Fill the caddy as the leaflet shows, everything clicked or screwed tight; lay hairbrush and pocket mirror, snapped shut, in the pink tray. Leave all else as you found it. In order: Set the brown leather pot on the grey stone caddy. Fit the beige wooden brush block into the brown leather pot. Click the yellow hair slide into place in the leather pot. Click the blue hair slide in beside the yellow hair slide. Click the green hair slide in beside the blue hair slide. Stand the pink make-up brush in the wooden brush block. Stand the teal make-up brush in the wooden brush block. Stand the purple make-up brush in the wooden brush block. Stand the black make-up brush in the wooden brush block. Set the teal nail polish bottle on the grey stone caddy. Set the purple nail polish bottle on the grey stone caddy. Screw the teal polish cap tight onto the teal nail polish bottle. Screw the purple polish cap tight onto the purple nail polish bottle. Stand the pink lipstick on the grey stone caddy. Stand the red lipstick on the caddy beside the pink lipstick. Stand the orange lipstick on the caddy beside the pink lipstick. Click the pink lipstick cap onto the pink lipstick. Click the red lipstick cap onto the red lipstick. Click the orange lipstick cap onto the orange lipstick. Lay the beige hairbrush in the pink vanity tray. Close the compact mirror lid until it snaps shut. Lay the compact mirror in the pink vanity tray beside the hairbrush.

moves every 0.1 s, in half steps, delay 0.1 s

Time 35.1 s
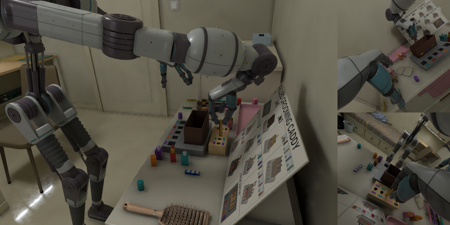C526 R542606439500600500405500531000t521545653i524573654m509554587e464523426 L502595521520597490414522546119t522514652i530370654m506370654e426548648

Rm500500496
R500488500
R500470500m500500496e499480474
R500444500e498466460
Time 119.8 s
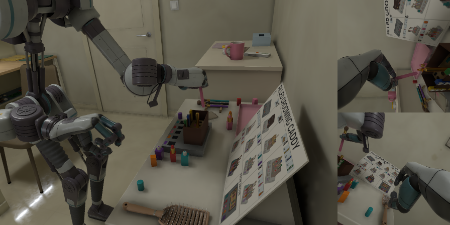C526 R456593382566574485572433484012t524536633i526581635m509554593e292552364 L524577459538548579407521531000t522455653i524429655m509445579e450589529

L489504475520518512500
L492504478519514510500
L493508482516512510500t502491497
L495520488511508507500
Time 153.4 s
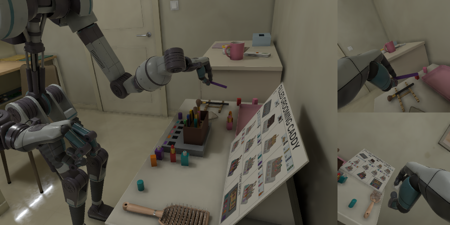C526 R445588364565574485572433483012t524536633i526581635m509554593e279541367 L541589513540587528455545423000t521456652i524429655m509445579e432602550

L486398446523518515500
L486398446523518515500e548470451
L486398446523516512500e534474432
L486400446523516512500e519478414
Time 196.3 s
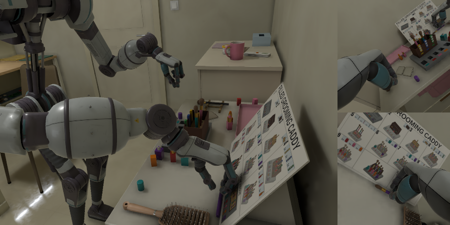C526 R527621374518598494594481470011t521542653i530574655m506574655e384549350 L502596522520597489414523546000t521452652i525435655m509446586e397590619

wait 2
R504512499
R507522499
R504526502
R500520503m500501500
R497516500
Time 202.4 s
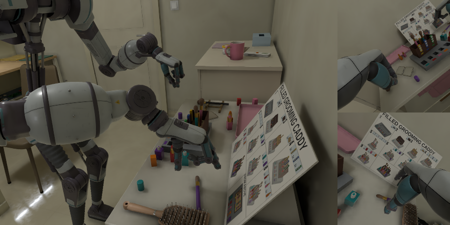C526 R513612386515599496596484476072t522496655i523624655m508554603e376544345 L502596522520597489414523546000t521452653i525435655m509446586e397590619

Rm500500496
hold
hold
R500504500500498500500t500508502i500498501
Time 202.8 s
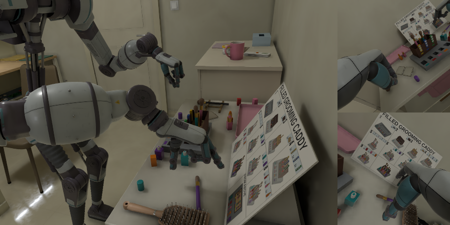C526 R513612386515599496596484476085t521486652i522629653m509554593e376544345 L502596522520597489414523546000t521452653i525435655m509446586e397590619

R502506499501496502500t500511502i499495502
R502508499501496504500t500513501i499492501
R502506499t500512500i500490501
R500508500500498503500t500510500i500491500
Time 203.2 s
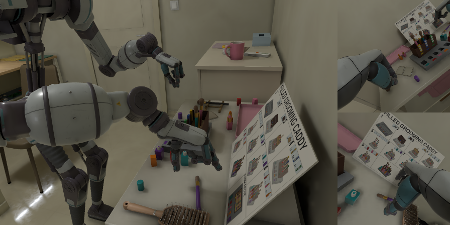C526 R513613385513599497597486478067t522499654i521620656m509554593e376544345 L502596522520597489414523546000t521452653i525435655m509446586e397590619

R500508500500496503500t500509500i500493499
R502508499501496504500t500508498i500493499
R502508499501496504500t500510492i500492499 Li501502499
R502510499503496503500t502511485i500491495
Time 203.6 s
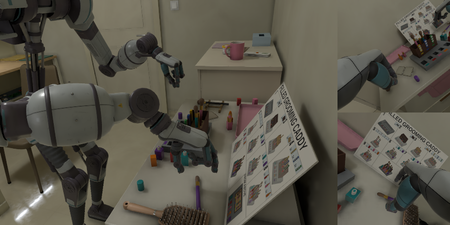C526 R513615385511599497597488480049t522512652i522609655m509554593e377544345 L502596522520597489414523546000t521452653i525435655m509446586e397590619

R502510499500496503500t502510483i501491490
R500510500501496504500t502506488i502491486
R501508502501496504500t501506495i503491486
R502508499501496504500t500508498i502491491
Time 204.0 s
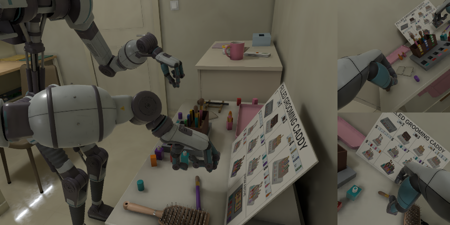C526 R513617385509600498598491483030t524524634i523595641m509554593e378543345 L502596522520597489414523546000t521451653i526434655m509446586e397590619

R502510499501496504500t500510499i502491496
R502510499500496503500t500506499i501494499
R502508499500496503500t500503500i501495500
R502506499500496503500t500499500i500495500
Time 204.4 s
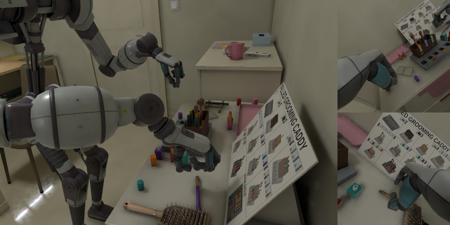C526 R513619385506600499599494486015t524534633i526585635m509554593e379543345 L502596522520597489414523546000t521451653i526434655m509446586e397590619

R502506499501496504500t500499500
R500508500t500501500i500498500
R500508500501498502500t500501499i500498499m500500499
R500508500501496502500t500506498i501494498m500500497
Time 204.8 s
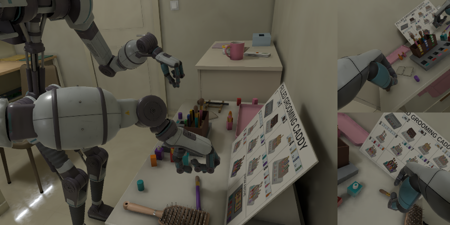C526 R514620385504600499599496488013t524534633i526581635m509554593e381543346 L502596522520597489414523546000t521451653i526434655m509446586e397590619

R502506499500496503500t500502500i500500501m500501500
R502506499500498503500t500503500i500498500m500500499
R502506499500498503500t500499501i500503501m500500502
R500506500i500502500m500500501
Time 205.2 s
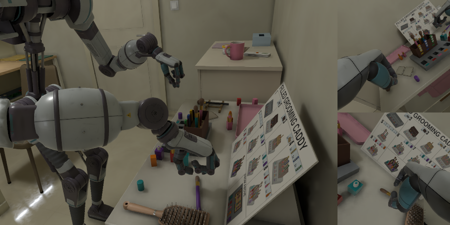C526 R514622385502600499600498491008t524538632i526578635m509554592e381543346 L502596522520597489414523546000t521451653i526434655m509446586e397590619

R500504500501498502500
R500506500501496502500
R502504499500496503500
hold
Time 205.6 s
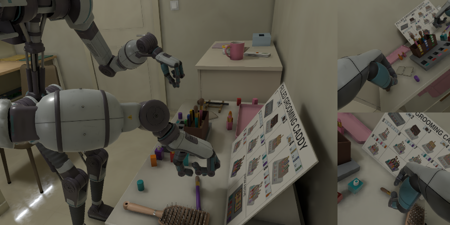C526 R514623385500600500600500493011t524536633i526580635m509554593e382543346 L502596522520597489414523546000t521451653i526434655m509446586e397590619

hold
hold
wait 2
R500502500
hold
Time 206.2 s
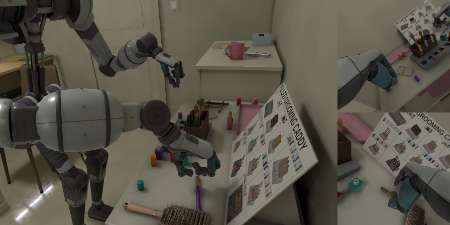C526 R514623385500600500600500493011t524536633i526580635m509554593e383543346 L502596522520597489414523546000t521451653i526434655m509446586e397590619

hold
hold
R500518500
R500536500
R498546501503502500500e505514509
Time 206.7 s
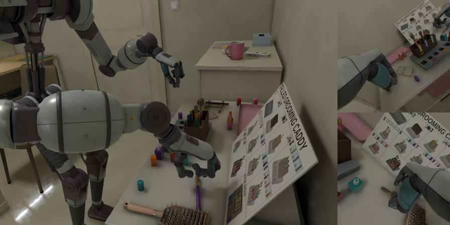C526 R514625385500600500600500493011t524536633i526580635m509554593e383543346 L502596522520597489414523546000t521451653i526434655m509446586e397590619

R500540500 Li500503499
R502534499
R500528500
R500514500
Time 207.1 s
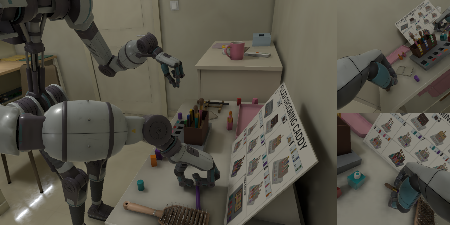C526 R514634385500600501600500492010t524536633i526580635m509554593e384547349 L502596522520597489414523546000t521451653i525435655m509446586e397590619

hold
Ri499501501
hold
Rt500502500i500500501
Rt500505500i500496501
hold
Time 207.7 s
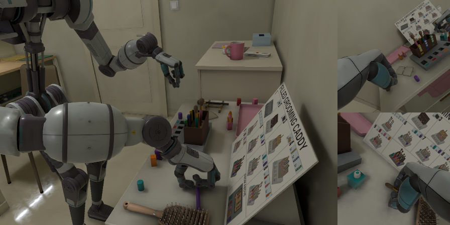C526 R514634385500600501600500492010t524537633i526580634m509554593e384547349 L502596522520597489414523546000t521451653i525435655m509446586e397590619

Ri500496501
Rt500502500i500496501
Ri500496501
Rt500503500i500496501
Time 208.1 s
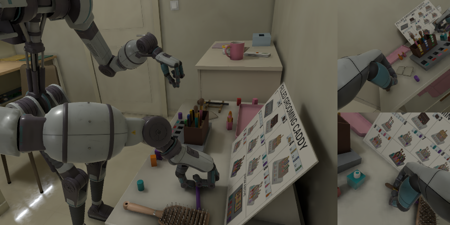C526 R514634385500600501600500492003t524541633i527575635m509554593e384547349 L502596522520597489414523546000t521451653i525435655m509446586e397590619

Rt500503500i501496501
Rt500499500i500501501
Rt500501499i500499499m500500499
Rt500503498i500497499m500499496
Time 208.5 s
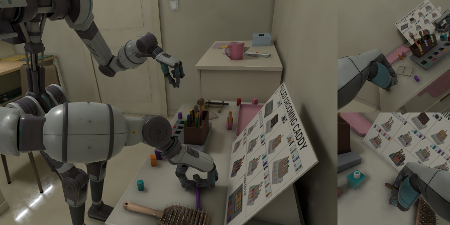C526 R514634385500600501600500492000t524542633i527572635m509554593e384547349 L502596522520597489414523546000t521451653i525435655m509446586e397590619

Rt501505498i501496499
Rm500500496
Ri501496499m500500496
R498504501t500505499m500500496
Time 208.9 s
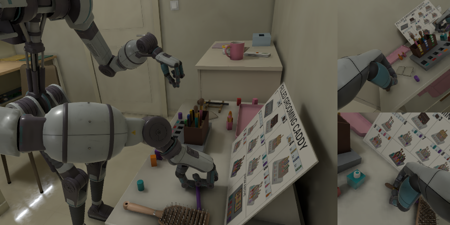C526 R514634385500600501600500492000t525543633i528571634m509554589e384547349 L502596522520597489414523546000t521451653i525435655m509446586e397590619

Rm500500496
Rt500505498m500500496
Ri500495499m500500496
R501500507
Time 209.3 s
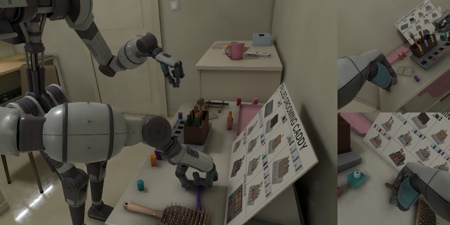C526 R514634385500600501600500492000t524544633i528571635m509554583e384547349 L502596522520597489414523546000t521451653i525435655m509446586e397590619

R499496514m500501497
R500492518
R500486518
R502468514
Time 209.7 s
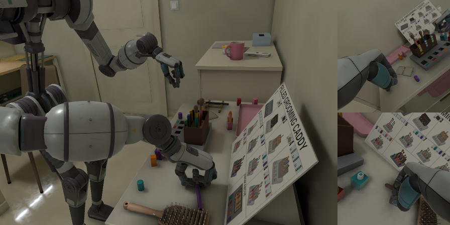C526 R514633387500600501600500492000t524544633i527571635m509555579e384547349 L502596522520597489414523546000t521451653i525435655m509446586e397590619

R502448512506500500500
R501430517517500499500
R502424527530500498500e489468481
R502420533536502499500e489468481
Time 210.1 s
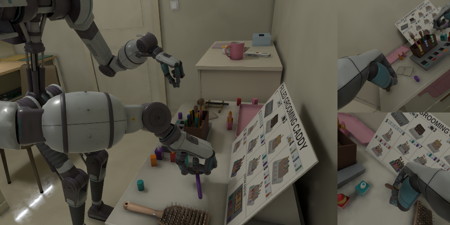C526 R514624391501600506600500492000t524544633i527571636m509555579e383544347 L502596522520597489414523546000t521451653i525435655m509446586e397590619

R504414536539502496500e487472482
R503416537540502498500e486478486
R504416536540502498500e488482489
R505416537540502498500e488486492
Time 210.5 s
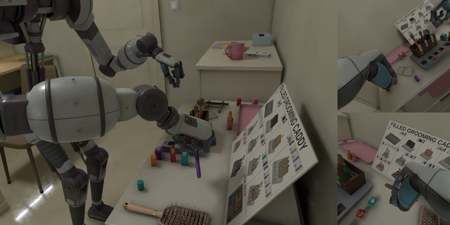C526 R514607399503595531600500491000t524544633i527571636m509555579e380539343 L502596522520597489414523546000t521451653i525435655m509446586e397590619

R503426537540502498500e489492493
R503432537540502498500
R503442537540504498500
R504450539541504496500
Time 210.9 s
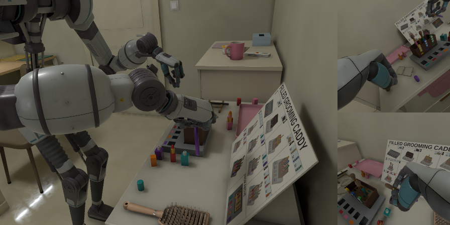C526 R515588409505581558599501489000t524544633i527571636m509555579e378537342 L502596522520597489414523546000t521451653i525435655m509446586e397590619

R504456539541502496500
R504466541540502498500
R505474540539502496500
R504484541539502496500
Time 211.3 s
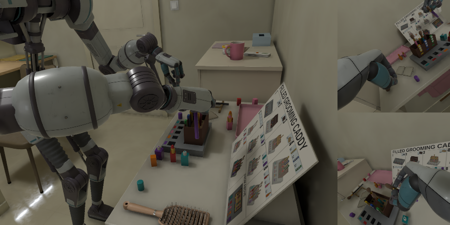C526 R516580417508565576599502488000t524544633i527571636m509555579e377541343 L502596522520597489414523546000t521451653i525435655m509446586e397590619

R502492540540502498500
R502498543540502498500t502504499i501495497m500501500
R504504541540502498500e493566538
R504508541539504496500
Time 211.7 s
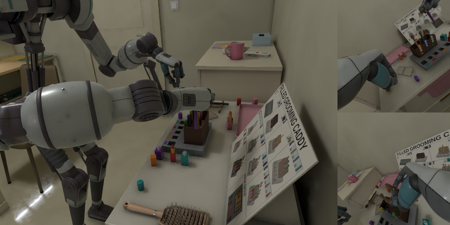C526 R517576426510542590599503488000t524544633i527571635m509555579e375551348 L502596522520597489414523546000t521451653i525435655m509446586e397590619

R502508540536504496500
R501510538534502497500
R503508534531502497500
R502510530527502498500
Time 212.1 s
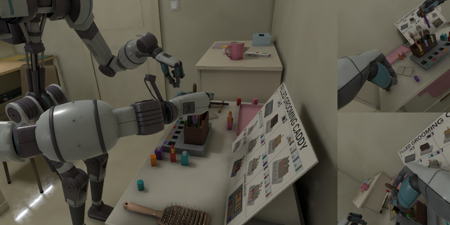C526 R517576434512517598599504487000t524543633i527570635m509556579e374565358 L502596522520597489414523546000t521451653i525435655m509446586e397590619

R501512526523502499500
R500522518516502500500
R501532510510500499500
R501524504
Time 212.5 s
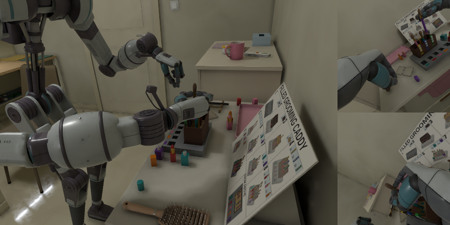C526 R518578439514502599599506486000t524543633i527570635m509556579e373576368 L502596522520597489414523546000t521451653i525435655m509446586e397590619

R500514503
hold
hold
hold
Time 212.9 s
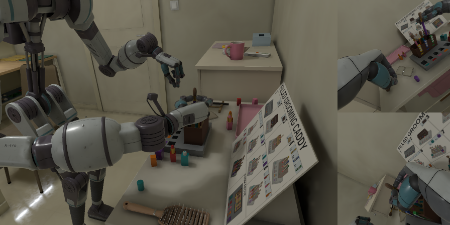C526 R518581440513500599599506487000t524543633i527570635m509556579e372580371 L502596522520597489414523546000t521451653i525435655m509446586e397590619

R500514500499500496500e499508508
R502530499498502494500
R500544500499502496500
R500542500
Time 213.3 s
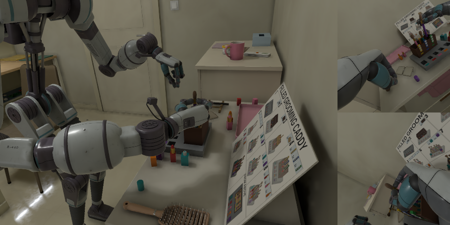C526 R518585440514500599599503486000t524543633i527570635m509556579e372581373 L502596522520597489414523546000t521451653i525435655m509446586e397590619

R500540503
R502528499
R500516500
hold
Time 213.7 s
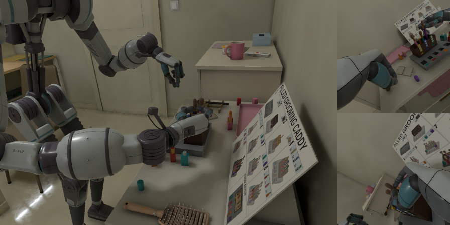C526 R518592440514500599599502486000t524543633i527570635m509556579e372586378 L502596522520597489414523546000t521451653i525435655m509446586e397590619

hold
hold
R500504500499498498500
R500508500
R500508500
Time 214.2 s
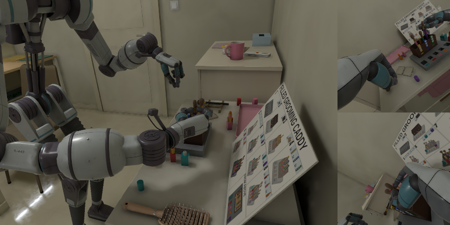C526 R518593440514500599599502486000t524543633i527570635m509556579e372586378 L502596522520597489414523546000t521451653i525435655m509446586e397590619

hold
R500504500
R500508500
R500510500
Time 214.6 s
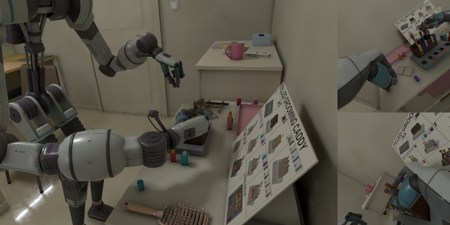C526 R518594440513500599599502487000t524543633i527570635m509556579e372586379 L502596522520597489414523546000t521451653i525435655m509446586e397590619

R500508500
R500508500
R500510500
R500510500
